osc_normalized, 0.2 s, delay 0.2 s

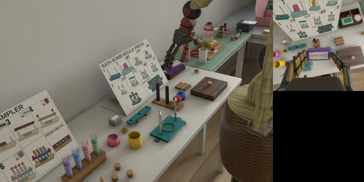R 475 59 255, 30 5 -95, -1 -100 -6, 91. Base. Camera -325 990 820, 66 -55 -51, -67 -74 -8

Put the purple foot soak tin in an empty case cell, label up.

[0.225, -0.284, -0.006, -0.059, -0.010, 0.030, -0.22, 0.000, 0.000, 0.000]
